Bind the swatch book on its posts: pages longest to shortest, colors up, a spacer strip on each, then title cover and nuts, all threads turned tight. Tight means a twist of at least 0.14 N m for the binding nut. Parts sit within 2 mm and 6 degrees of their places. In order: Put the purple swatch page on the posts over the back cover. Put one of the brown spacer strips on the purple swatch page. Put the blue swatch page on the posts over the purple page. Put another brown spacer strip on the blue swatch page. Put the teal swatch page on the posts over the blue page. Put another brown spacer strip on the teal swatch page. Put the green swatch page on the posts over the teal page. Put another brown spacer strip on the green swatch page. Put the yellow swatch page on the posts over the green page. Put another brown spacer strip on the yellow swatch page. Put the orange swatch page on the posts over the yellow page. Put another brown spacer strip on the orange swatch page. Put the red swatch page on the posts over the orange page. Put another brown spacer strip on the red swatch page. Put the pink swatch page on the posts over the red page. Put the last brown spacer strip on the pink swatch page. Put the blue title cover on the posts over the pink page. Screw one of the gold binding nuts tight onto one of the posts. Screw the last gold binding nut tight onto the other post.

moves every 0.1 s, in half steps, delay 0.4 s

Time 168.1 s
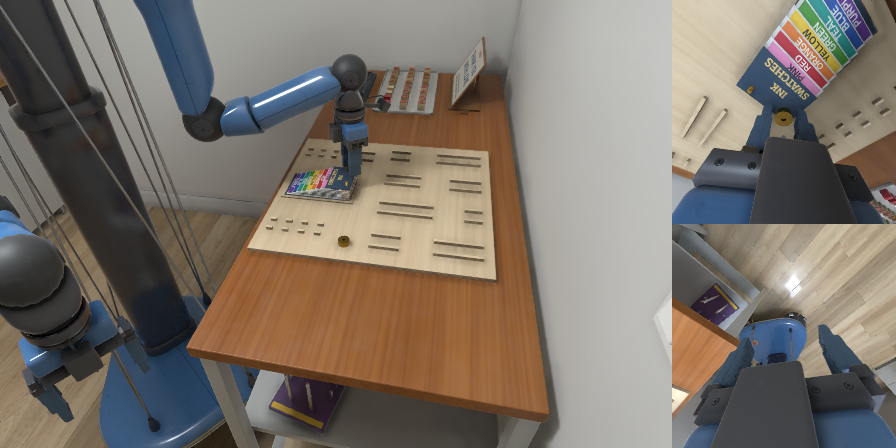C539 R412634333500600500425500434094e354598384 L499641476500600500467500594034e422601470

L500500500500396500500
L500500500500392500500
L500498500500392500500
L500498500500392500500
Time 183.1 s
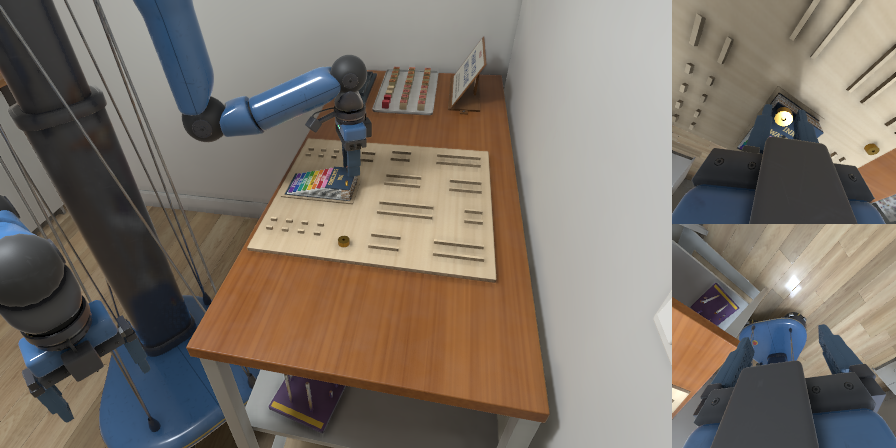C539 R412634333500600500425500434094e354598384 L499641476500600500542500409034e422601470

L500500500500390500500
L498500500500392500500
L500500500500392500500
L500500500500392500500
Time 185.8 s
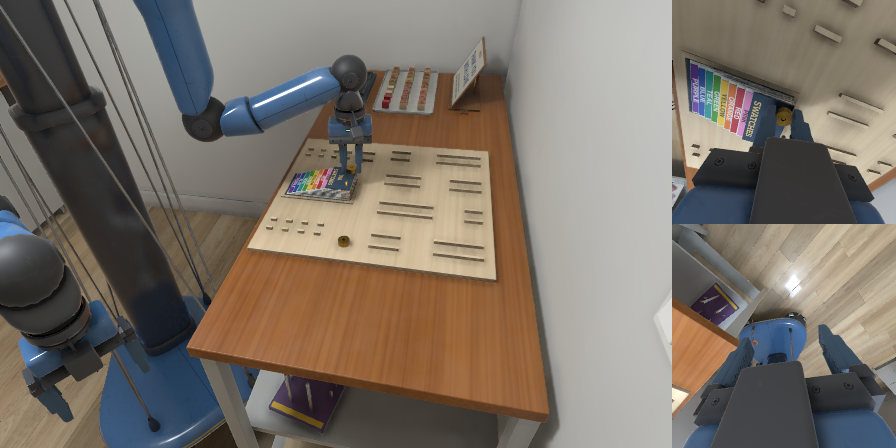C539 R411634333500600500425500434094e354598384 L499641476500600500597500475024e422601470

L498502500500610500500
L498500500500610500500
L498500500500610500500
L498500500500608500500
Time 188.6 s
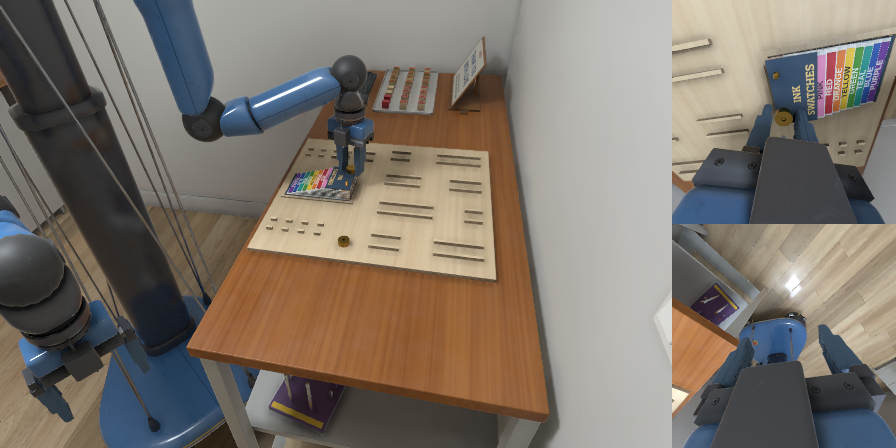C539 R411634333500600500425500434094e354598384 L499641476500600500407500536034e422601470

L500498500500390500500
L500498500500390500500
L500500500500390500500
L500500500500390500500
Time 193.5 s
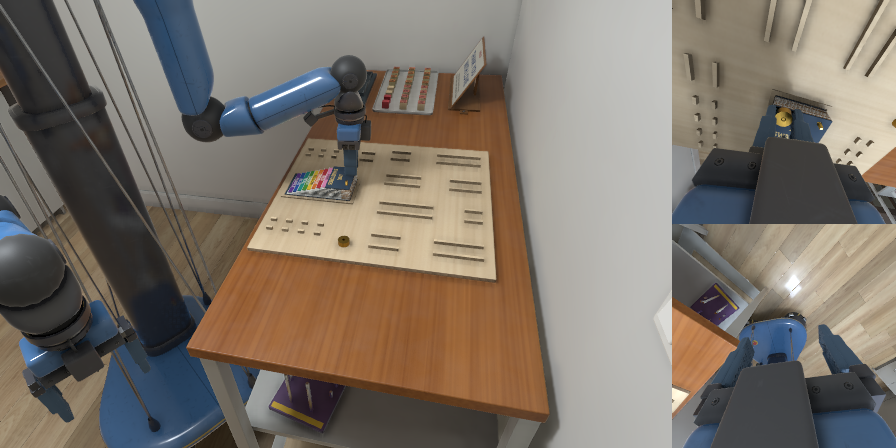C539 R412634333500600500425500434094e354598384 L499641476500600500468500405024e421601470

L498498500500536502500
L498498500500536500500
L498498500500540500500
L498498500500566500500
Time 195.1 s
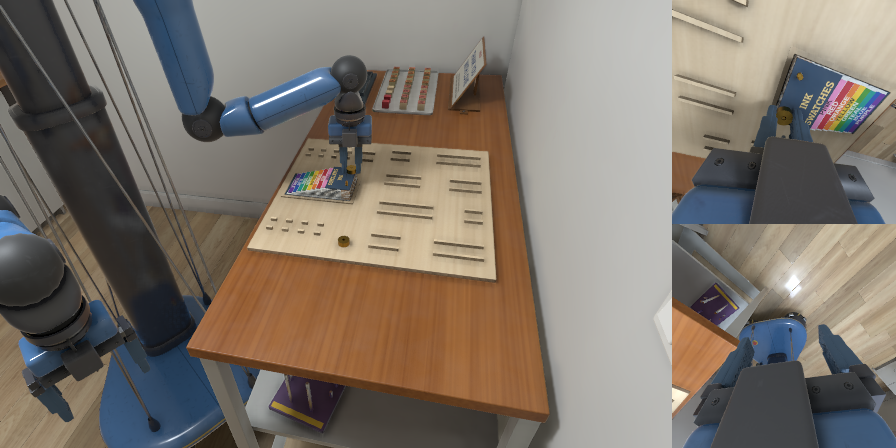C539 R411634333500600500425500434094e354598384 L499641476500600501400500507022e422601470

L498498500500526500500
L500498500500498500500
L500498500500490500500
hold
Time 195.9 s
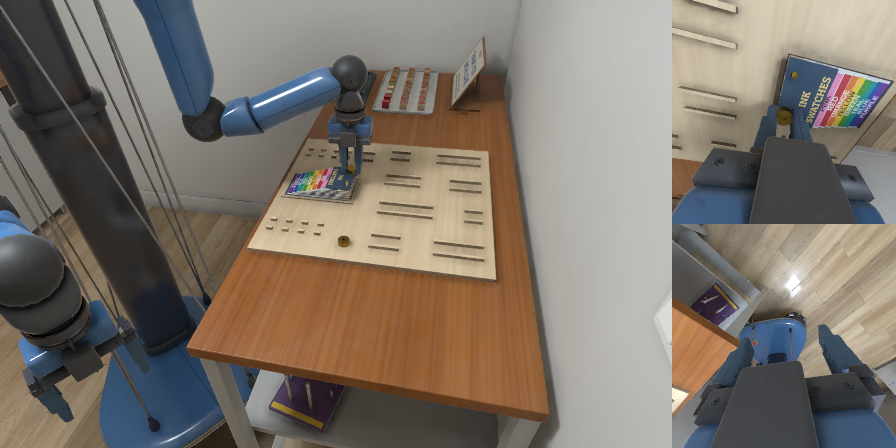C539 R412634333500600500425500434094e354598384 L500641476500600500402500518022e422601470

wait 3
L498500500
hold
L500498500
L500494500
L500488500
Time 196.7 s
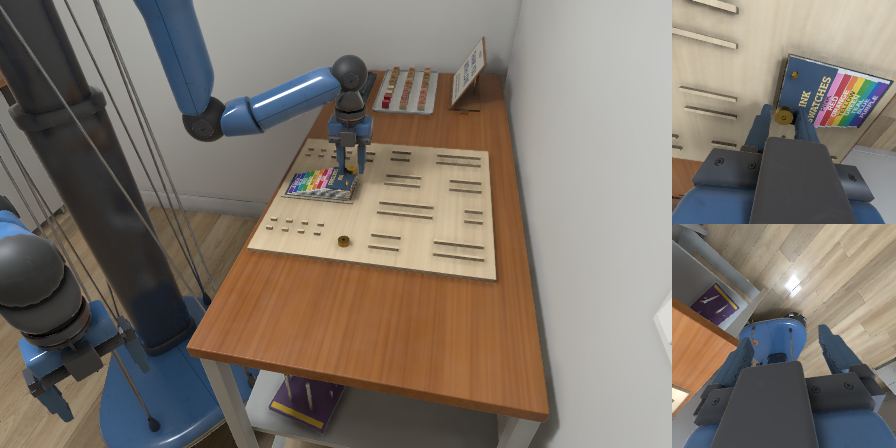C539 R412634333500600500425500434094e354598384 L499641476500600500402500518036e422601470

L500484498500498500500
L498484488500486500500
L496490476500472500500
L495494456500448500500
L492498439500424500500
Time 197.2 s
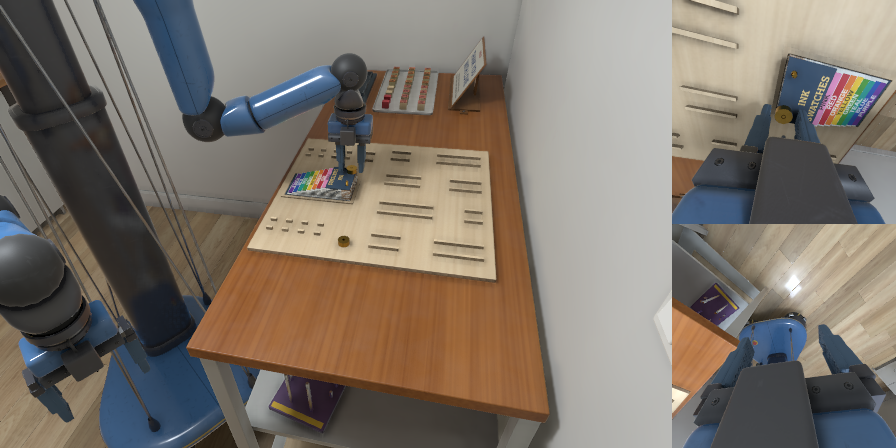C539 R412634333500600500425500434094e354598384 L500640476500600500402500518036e422601470

L490500427500410500500
L489500425498406500500
L491500422498404500500
L491500422500404500500
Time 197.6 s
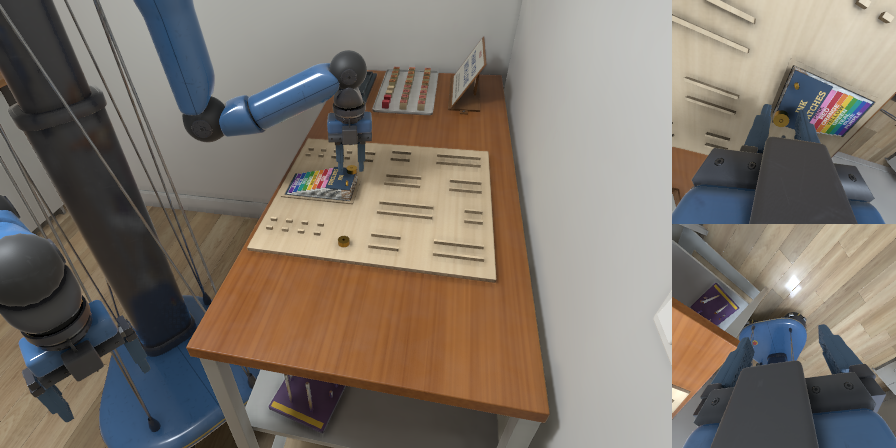C539 R412634333500600500425500434094e354598384 L499637469500600500401500488036e422601470

L491500422500404500500
L491498422498404500500
L491498422498404500500
L491500424498404500500
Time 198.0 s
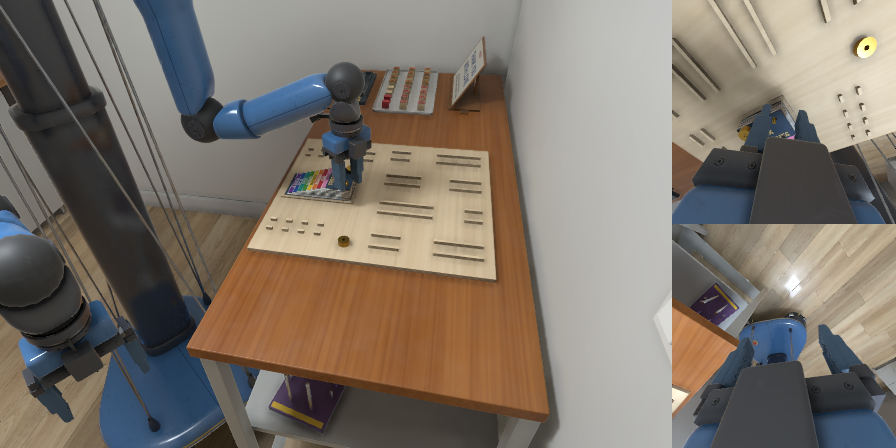C539 R411634333500600500425500434094e354598384 L497638452500600501433500426036e422601469

L491504424498404498500
L493510436500422498500
L495520456500444500500
L496528476498468500500
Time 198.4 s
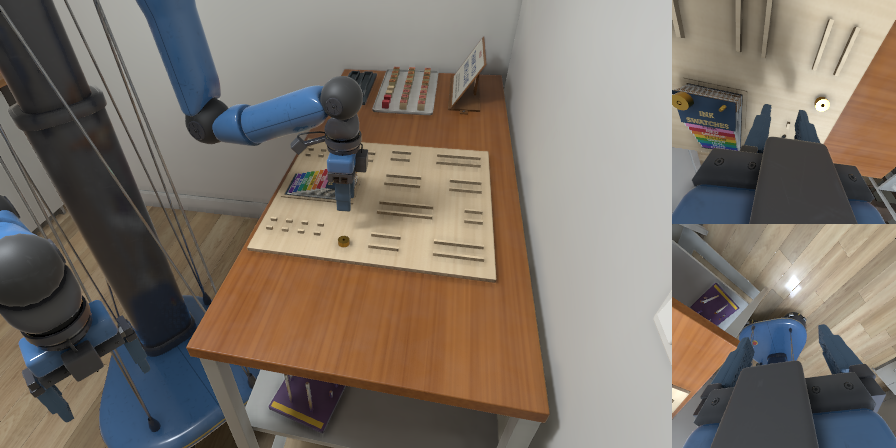C539 R412634333500600500425500434094e354598384 L495638435500600501499501400036e426601466

L498530490498488500500
L500524498
L500514500
L500506502
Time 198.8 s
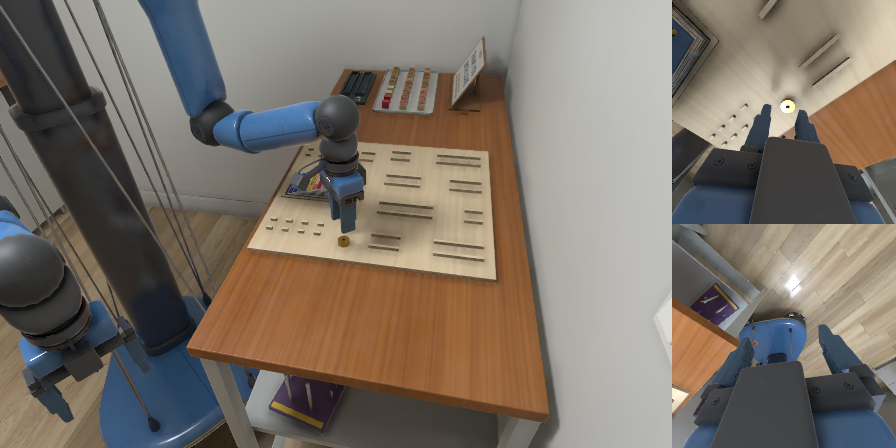C539 R411634333500600500425500434094e354598384 L494641422500600501549501413036e428600464

hold
L500500500
hold
hold
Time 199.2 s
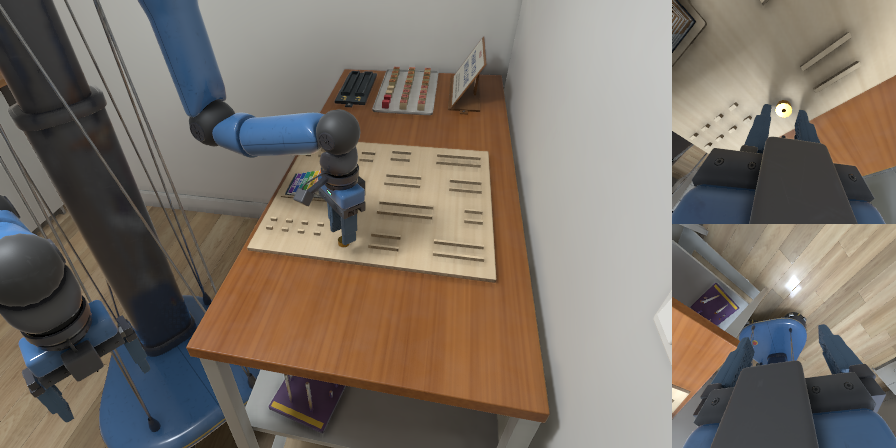C539 R412634333500600500425500434094e354598384 L494646422500600500551500414036e427601464

hold
L500506500
L500514500
L500518500
L500518500500498500496
L500514500
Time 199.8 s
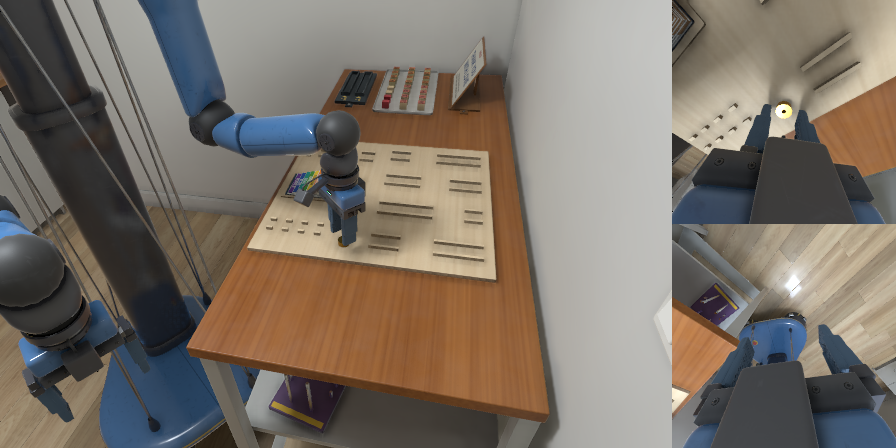C539 R411634333500600500425500434094e354598384 L494646422500600500551500414036e427601464

L500508500
hold
hold
L500498500500500500496
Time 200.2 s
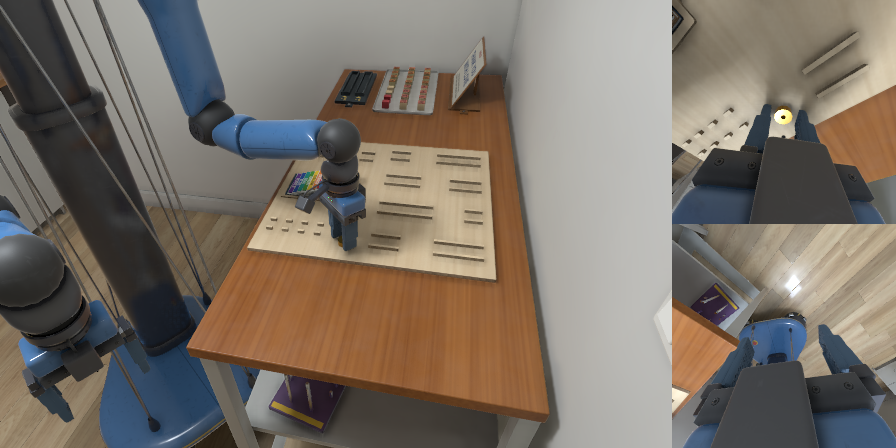C539 R412634333500600500425500434094e354598384 L494650422500600500552500415036e427601464

hold
L500500500500500500496
hold
L500500502500500500496
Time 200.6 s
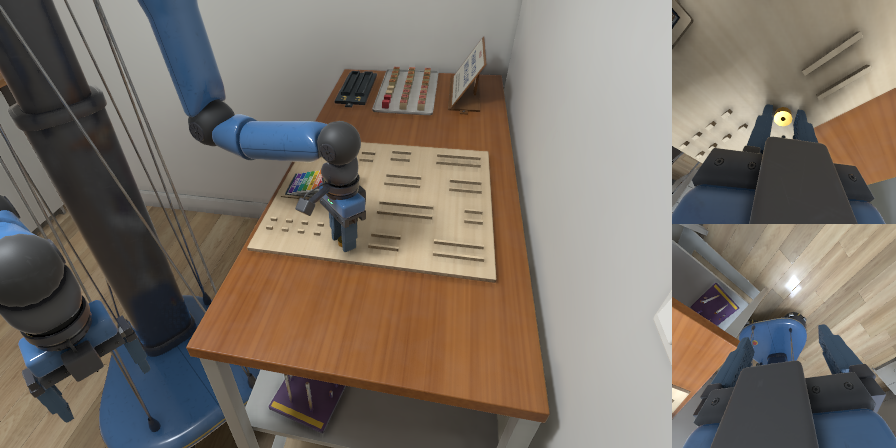C539 R411634333500600500425500434094e354598384 L494650422500600500552500415028e427601464

hold
L500500500500500500496
hold
hold
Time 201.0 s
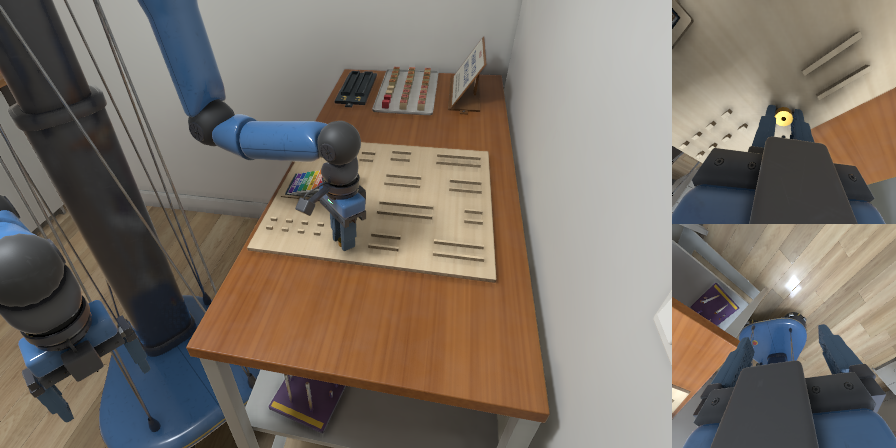C539 R411634333500600500425500434094e354598384 L494650422500600500552500414025e427601464

hold
L500502500
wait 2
L500498500
L500490502500496500500
L500472512500482500500
L502454524500464500500
L503446540500436500500
L503448556500410500500
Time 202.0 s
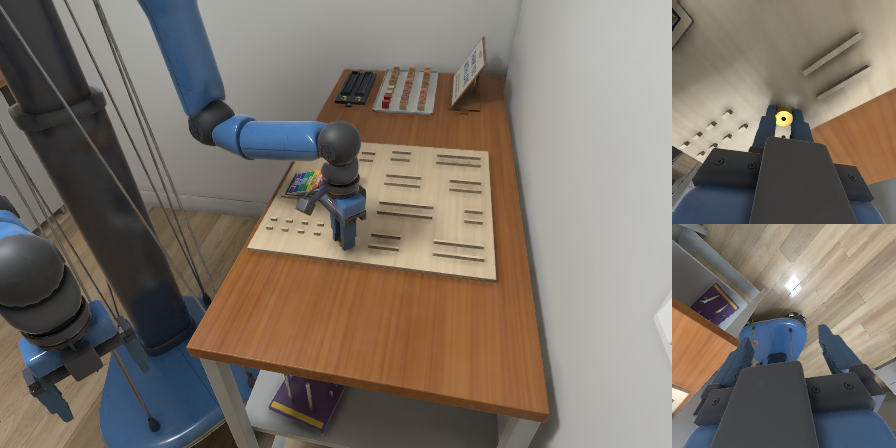C539 R411634333500600500425500434094e354598384 L494650422500600500552500415024e427601464

L503462564500396500500
L505476568500388500500
L506488570500386500500
L505496568502386500500
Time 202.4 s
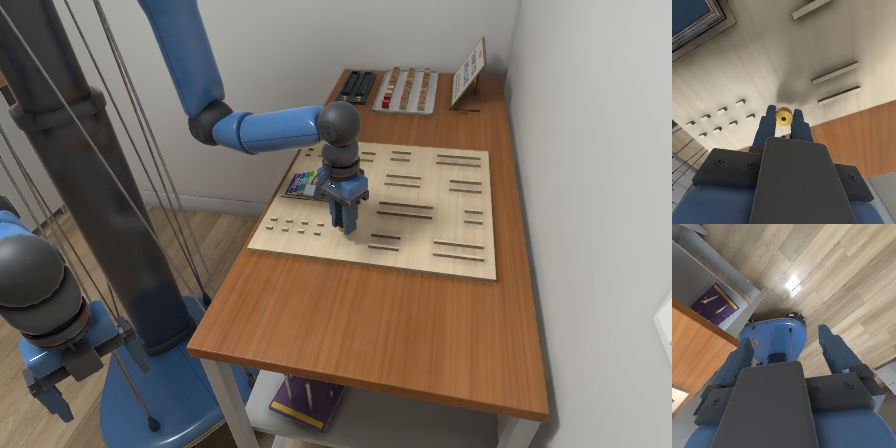C539 R411634333500600500425500434094e354598384 L494640429500600500580500440024e426601466

L505500568502386502500
L503500568500388500500
L504502562500396500500
L503504554502410500500
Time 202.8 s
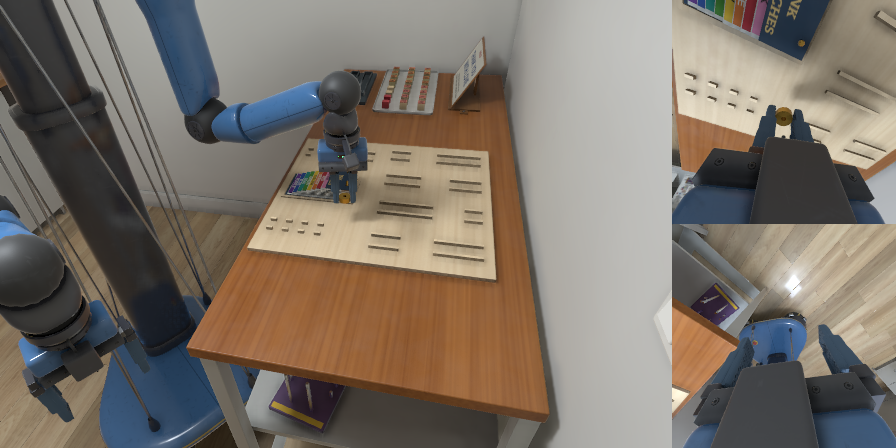C539 R412634333500600500425500434094e354598384 L495636444500600499598500520024e423601469

L502506538502438500500
L501506520500464500500
L501504508500484500500
hold
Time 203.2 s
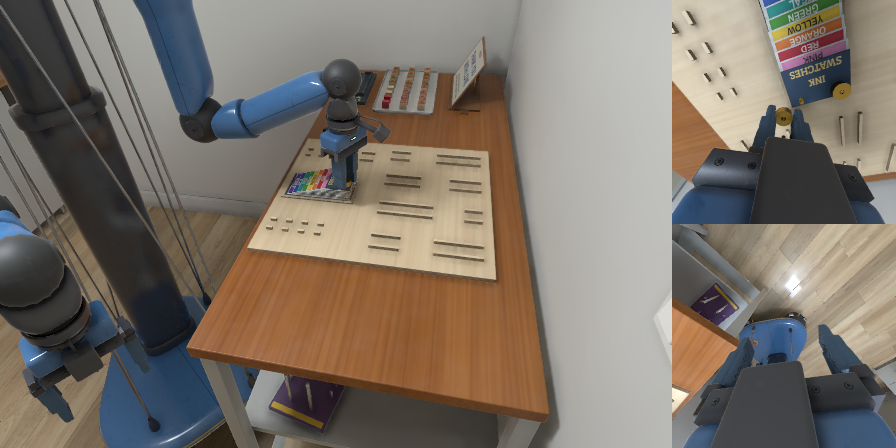C539 R412634333500600500425500434094e354598384 L496636456500600499559501580024e421601469

hold
L500500500
L500502500
L500504500
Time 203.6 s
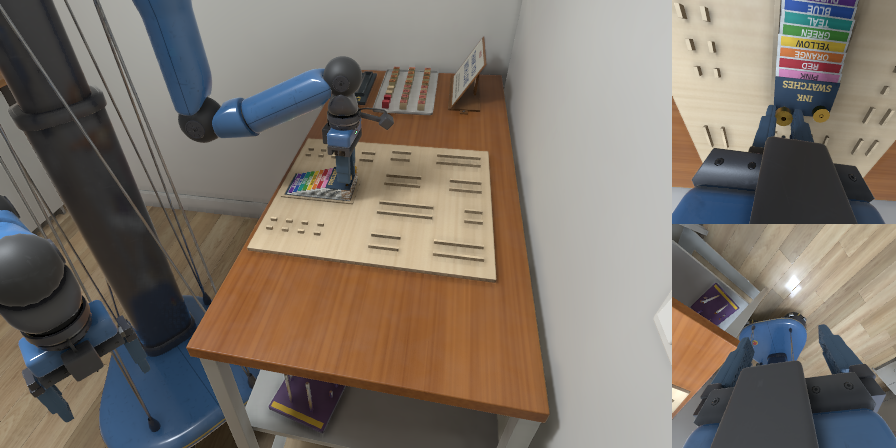C539 R412634333500600500425500434094e354598384 L496637462500600500530500595024e420601470

L500506500
L500508500
L500510500
L500510500
L498508500
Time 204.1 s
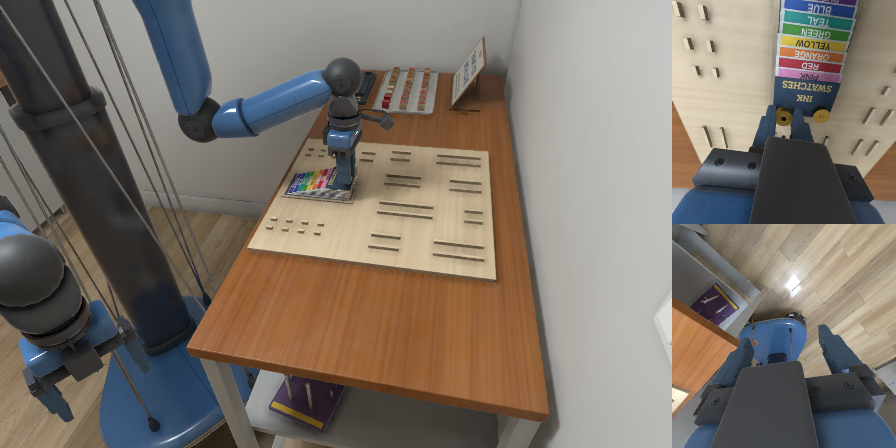C539 R412634333500600500425500434094e354598384 L496638462500600500530500595024e420601470

L498504500
L500500500
hold
hold
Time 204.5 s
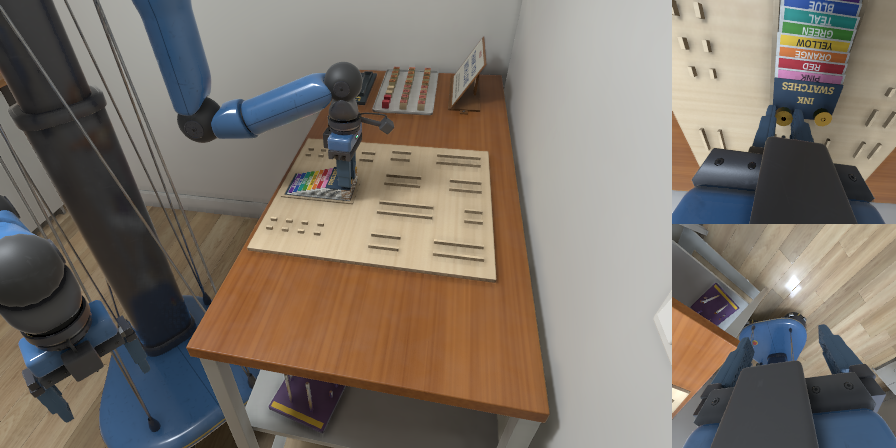C539 R412634333500600500425500434094e354598384 L497640462500600500530500595024e419601470

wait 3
L500500500500502500490
L500500500500516500500
L500500500502534500500
L500500500502556500500
L500500500500578500500
L500500500500594500500
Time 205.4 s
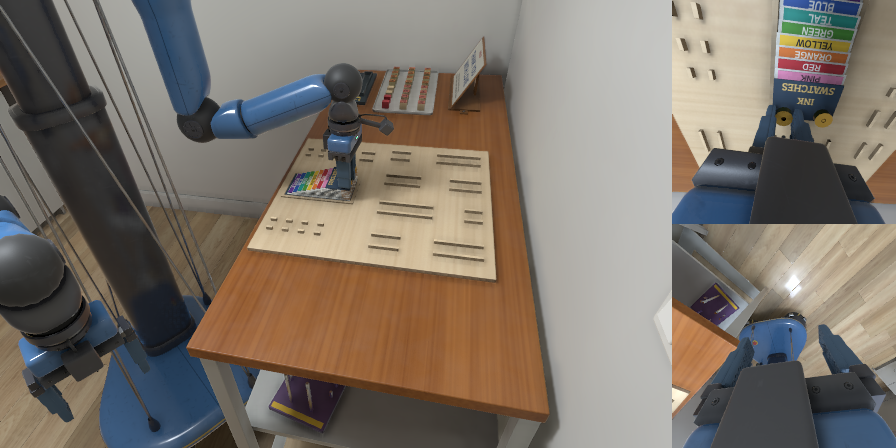C539 R411634333500600500425500434094e354598384 L496640462500600500535500594024e419601470

L500500500500604500500
L500500500500608500500
L500500500500608500500
L500500500500608500500
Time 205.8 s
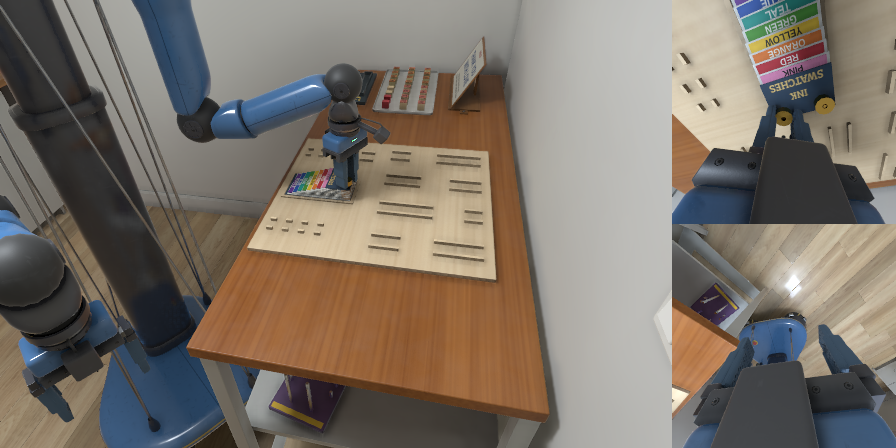C539 R411634333500600500425500434094e354598384 L496640462500600500579500561024e419601470

L500500500500608500500
L500498500500608498500
L500498500500608498500
L500500500500608500500
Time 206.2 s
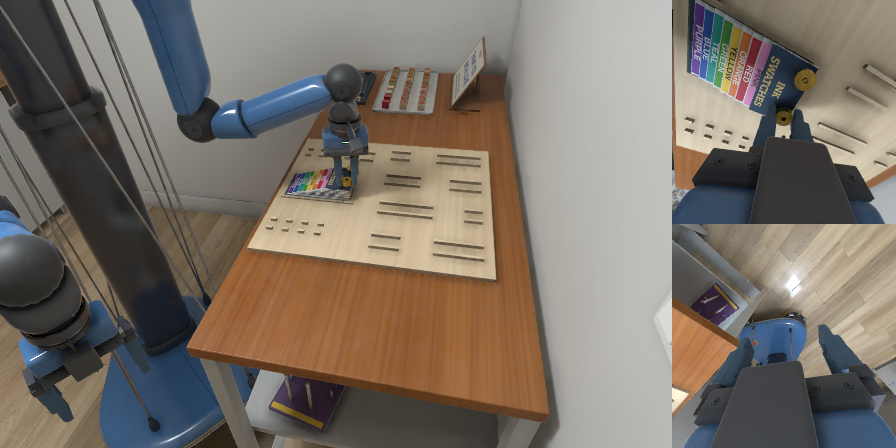C539 R411634333500600500425500434094e354598384 L496640462500600500599500484024e419601470

L500500500500608500500
L500498500500608498500
L500498500500608500500
L500498500500608500500
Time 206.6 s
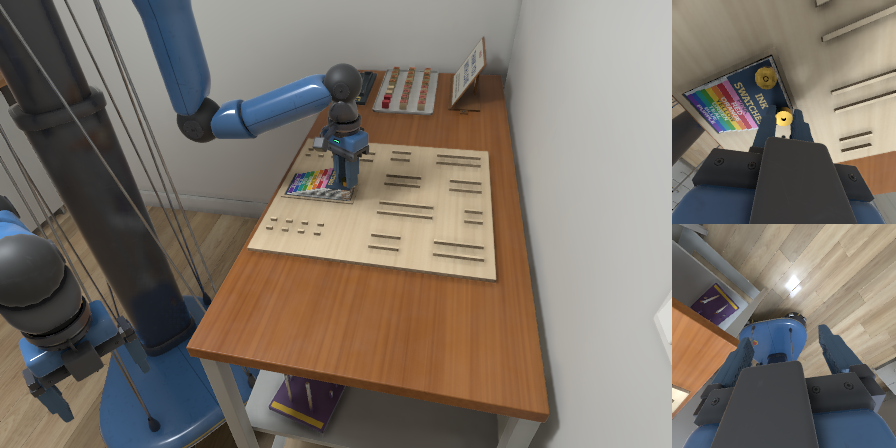C539 R412634333500600500425500434094e354598384 L496641462500600500556500417024e419601470

L500498500500608500500
L500498500500608500500
L500498500500608500500
L500498500500608500500
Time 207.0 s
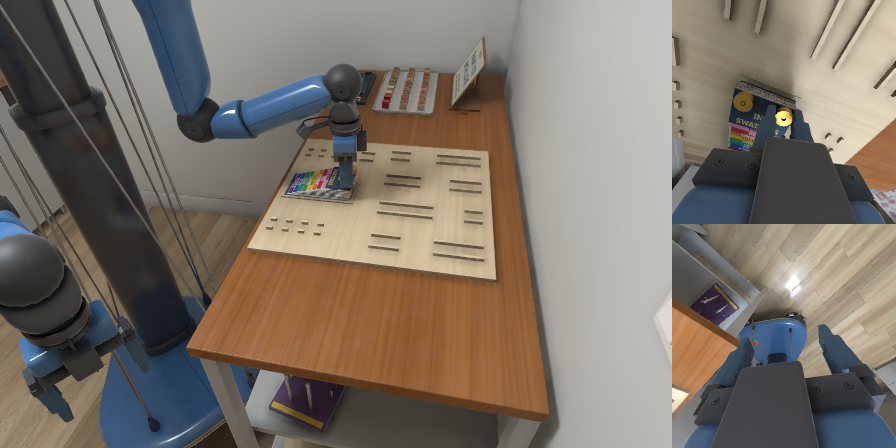C539 R412634333500600500425500434094e354598384 L496641462500600500477500403024e419601470

L500498500500608500500
L500498500500606500500
L500498500500606500500
L500498500500608500500
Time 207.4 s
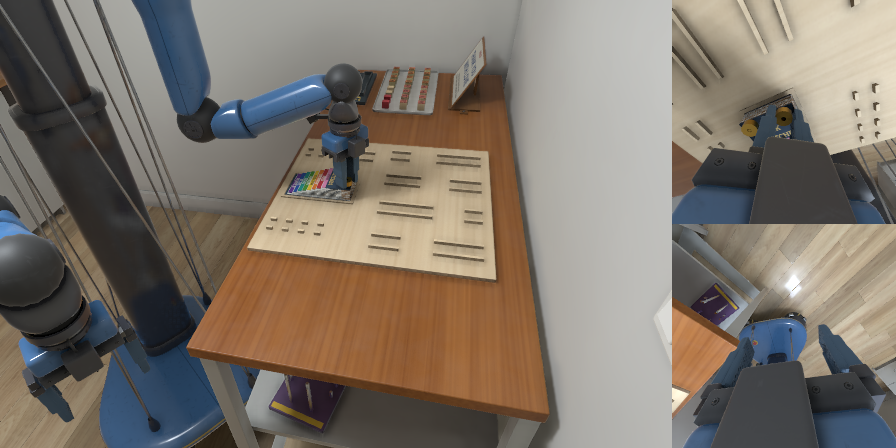C539 R412634333500600500425500434094e354598384 L496641462500600500413500450024e419601470

L500498500500608500500
L500498500500608500500
L498498500500608500500
L498498500500600500500
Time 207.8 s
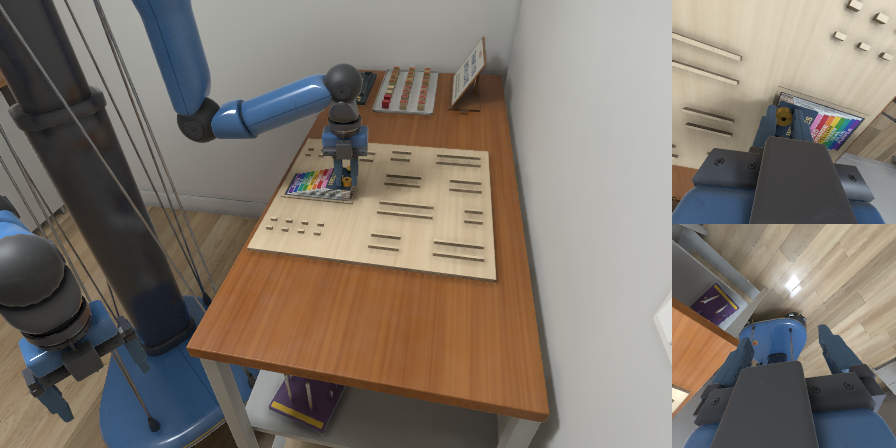C539 R412634333500600500425500434094e354598384 L496641462500600500404500529024e419601470

L498498500500588500510
L498498500500566500500
L498498500500542500500
L498498500500508500500
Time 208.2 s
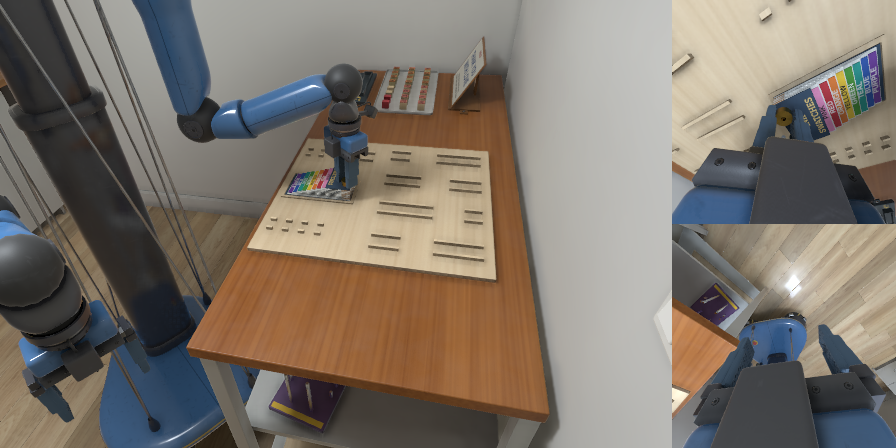C539 R412634333500600500425500434094e354598384 L496641462500600500454500589024e419601470

L498498500500474500500
L500500500500444500500
L500500500500420502500
L500500500500404502500
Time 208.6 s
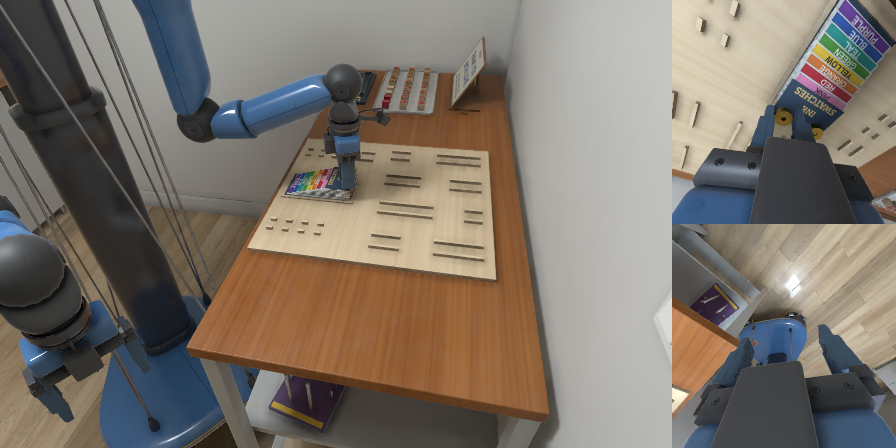C539 R412634333500600500425500434094e354598384 L496640462500600500484500599034e419601470

L500500500500396500500
L500500500500392500500
L500498500500392500500
L500498500500392500500
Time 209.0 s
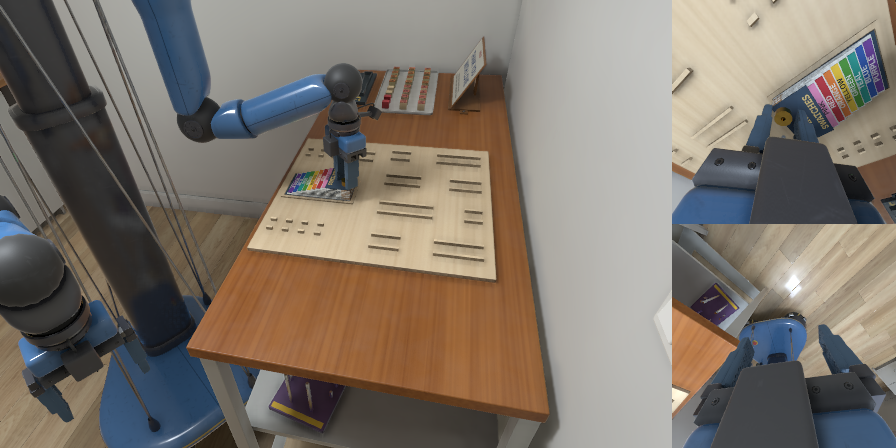C539 R412634333500600500425500434094e354598384 L496640462499600500434500575034e419601470

L500500500500392500500
L500500500500390500500
L500500500500390500500
L500500500500392500500
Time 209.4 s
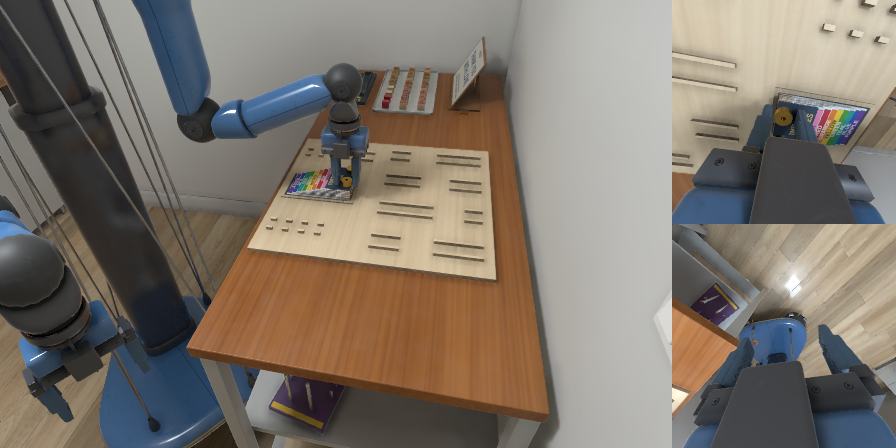C539 R411634333500600500425500434094e354598384 L496640462500600499400500503034e419601470

L498500500500392502500
L498500500500392502500
L500498500500392500500
L500498500500392500500
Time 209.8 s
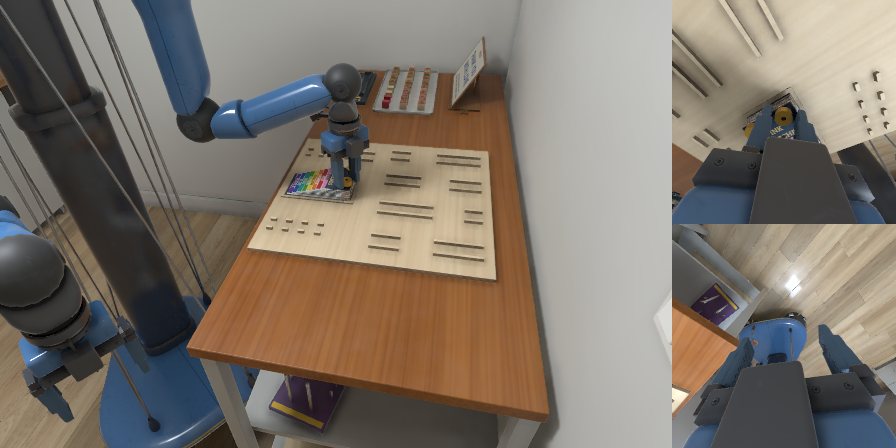C539 R412634333500600500425500434094e354598384 L496640462500600500430500428034e419601470

L500500500500390500500
L500500500500390500500
L500500500500392500500
L500500500500392500500
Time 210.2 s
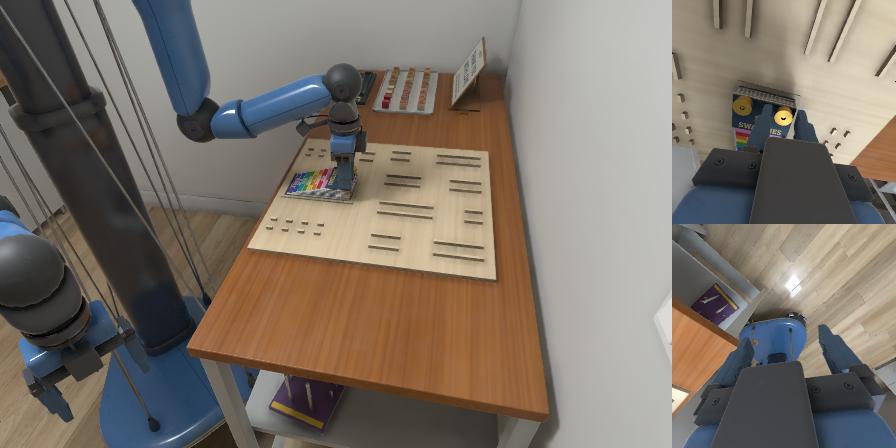C539 R412634333500600500425500434094e354598384 L496640462500600500505500400034e419601470

L500500500500392500500
L500498500500392500500
L500498500500390500500
L500500500500390500500
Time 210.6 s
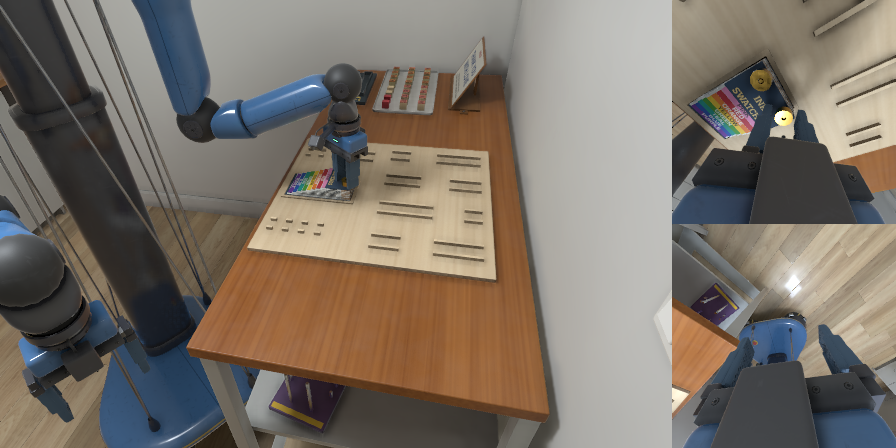C539 R411634333500600500425500434094e354598384 L496641462500600500577500436034e419601470

L500500500500394500500
L500500500500400500500
L500500500500410500481
L500500500500432500500
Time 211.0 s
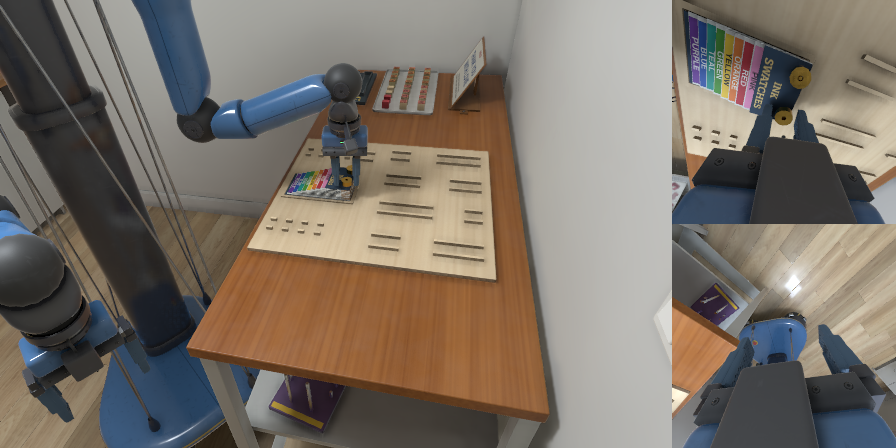C539 R411634333500600500425500434094e354598384 L496640462500600500599500514034e419601470

L500498500500456500500
L498498500502478500500
hold
hold
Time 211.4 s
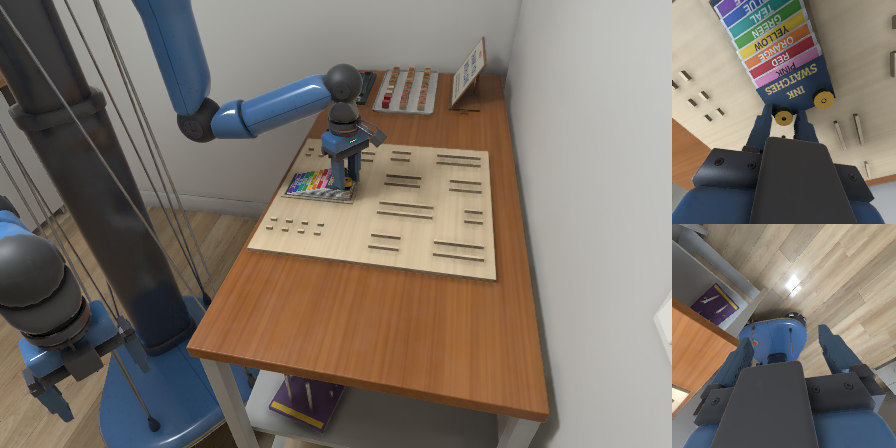C539 R412634333500600500425500434094e354598384 L496641462500600500570500571034e419601470

L498500500500500500500
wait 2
L498500500500516500500
L500502500500536500500
L500502500500558500500
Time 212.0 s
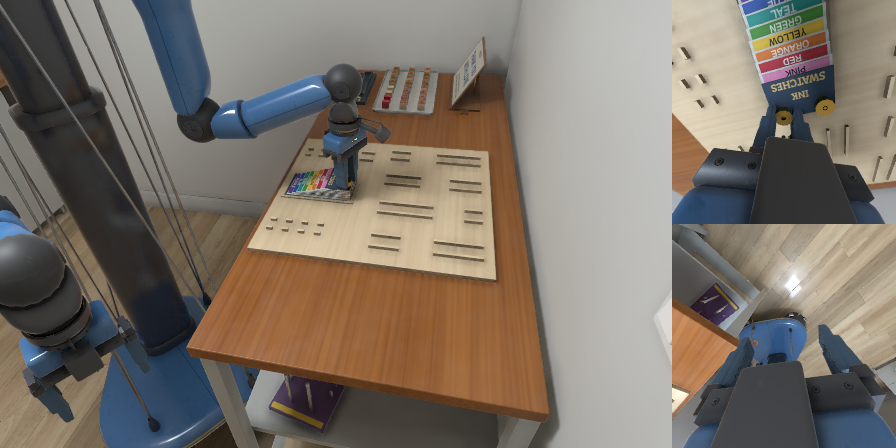C539 R412634333500600500425500434094e354598384 L496640462500600500563500578024e419601470

L500500500500578500500
L500502500500596500500
L500502500500606500500
L500500500500608500500
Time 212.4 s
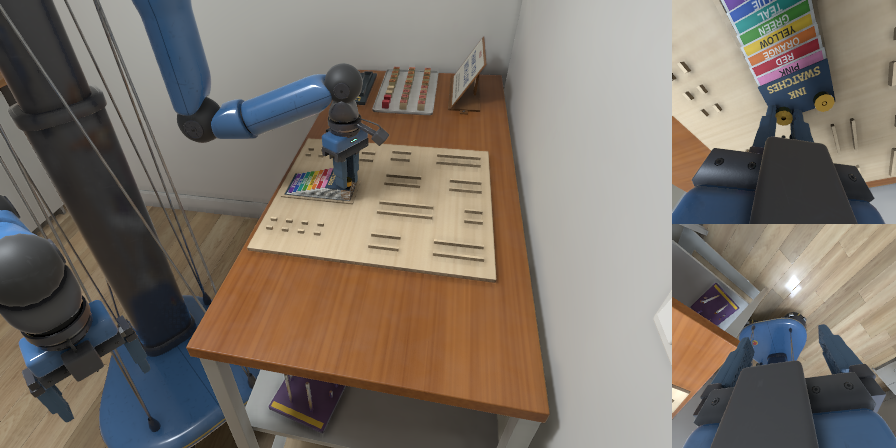C539 R411634333500600500425500434094e354598384 L496640462500600500580500560024e419601470

L500500500500608500500
L500500500500608500500
L500500500500608500500
L500500500500610500500
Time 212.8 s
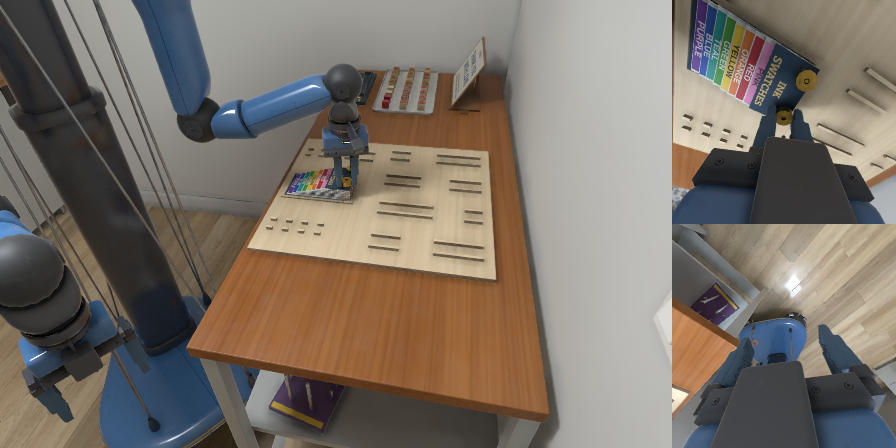C539 R411634333500600500425500434094e354598384 L496640462500600500599500487024e419601470

L500500500500610500500
L500500500500608500500
L500500500500608500500
L500500500500608500500
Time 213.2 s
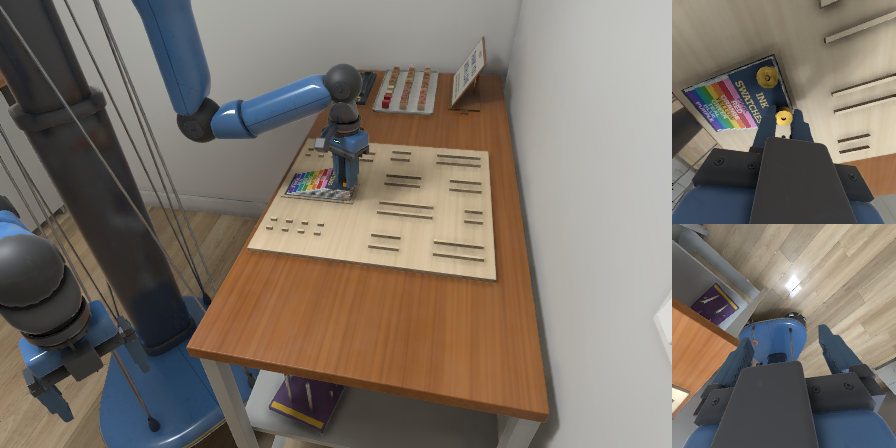C539 R411634333500600500425500434094e354598384 L496641462500600500558500418024e419601470

L500500500500610500500
L500500500500610500500
L500500498500608500500
L500500498500608500500
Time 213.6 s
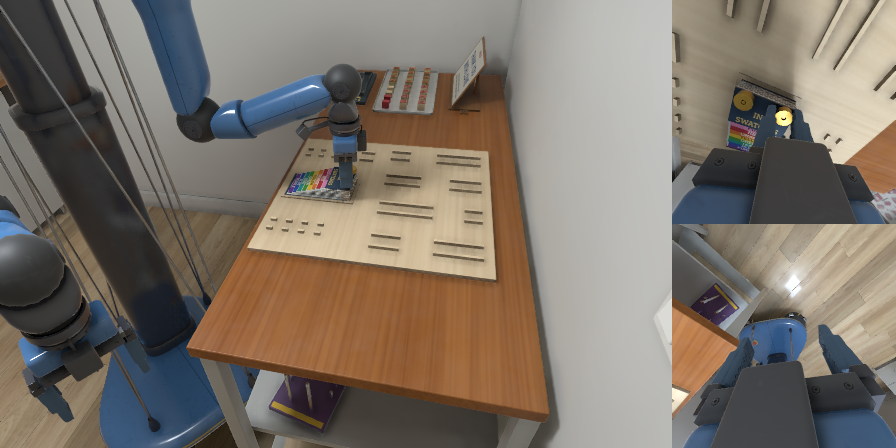C539 R411634333500600500425500434094e354598384 L496641462500600500480500402024e419601470

L500500498498610500500
L500500498500610500500
L500500498500608500500
L500500498500608502500
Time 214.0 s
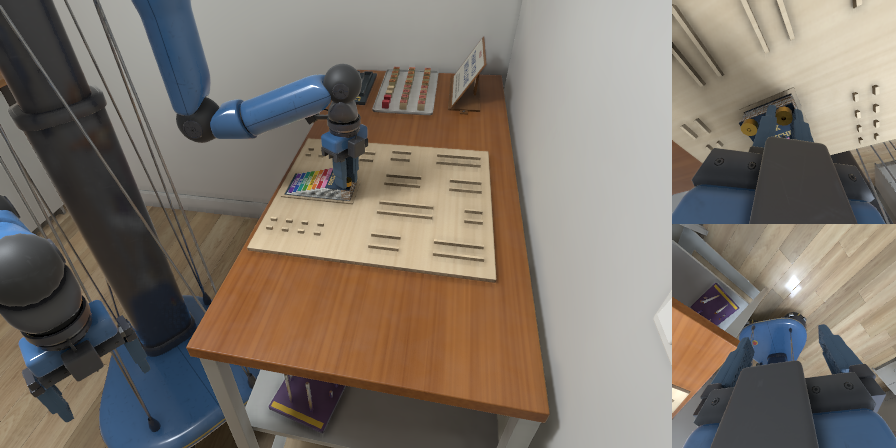C539 R412634333500600500425500434094e354598384 L496641462500600500414500449024e419601470

L500500500500608500500
L500500498500610500500
L500500498500608502500
L498500498500600500500
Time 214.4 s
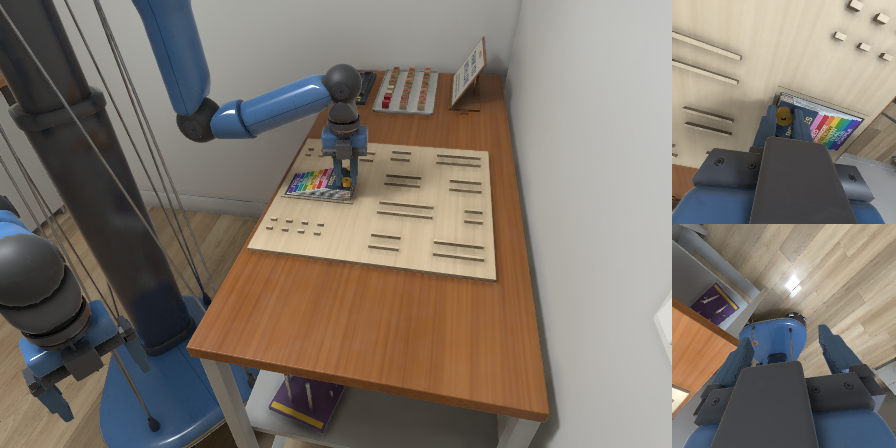C539 R412634333500600500425500434094e354598384 L496641462500600500404500528024e419601470

L498500500498588500510
L498500500500568502500
L498500500500542500500
L500498500500508500500
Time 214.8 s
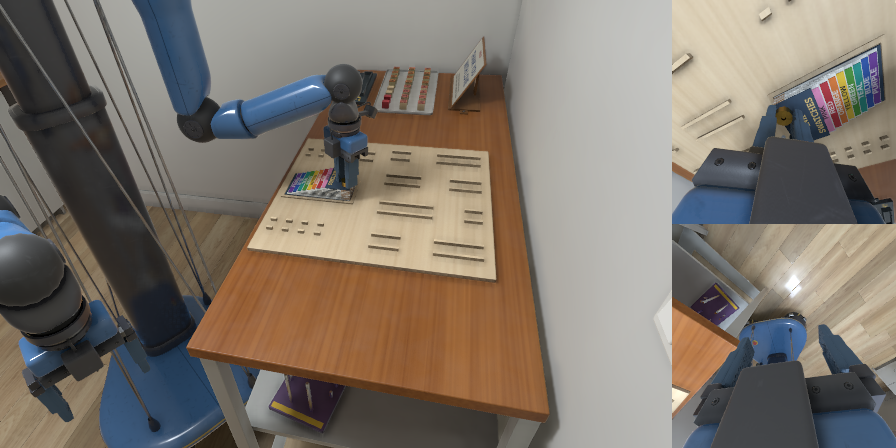C539 R412634333500600500425500434094e354598384 L496641462500600500453500588024e419601470

L500498500500474500500
L500500500500442500500
L500500500500420500500
L500500500500406500500
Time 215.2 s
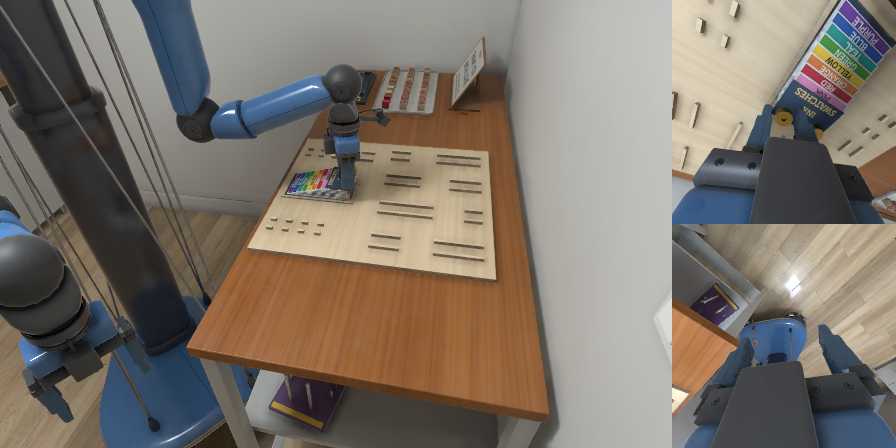C539 R411634333500600500425500434094e354598384 L496641462500600500484500599034e419601470

L500500500500396500500
L498500500500392500500
L500498500500392500500
L500498500500392500500
